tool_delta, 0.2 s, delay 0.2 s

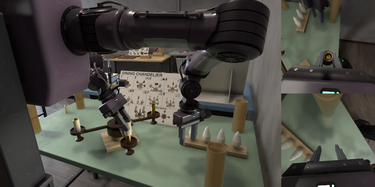R 159 413 620, 0 100 0, -87 0 -49, 46. L -66 352 639, 53 82 -21, -39 1 -92, 26. Base. Camera 1308, -2 33 94, 100 5 0

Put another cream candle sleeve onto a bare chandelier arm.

R500500500 L481499527500500500492 B500500500
